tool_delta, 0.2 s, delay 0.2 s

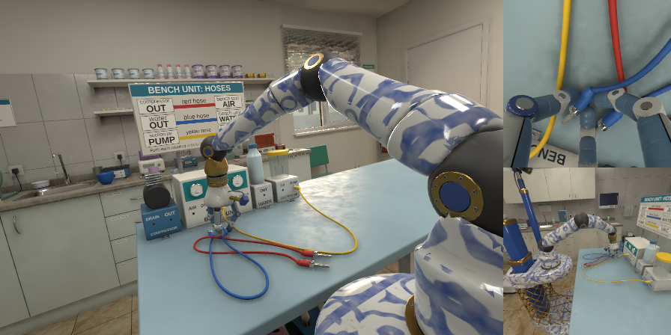R -122 285 668, -6 99 13, -90 1 -44, 16, tips 0 -18 146, 13 9 145, -12 8 148. Base. Camera 299, -2 16 99, 99 12 0

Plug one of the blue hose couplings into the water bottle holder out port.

R502500505500500500518t500536474i462476463m541475456 B500500500
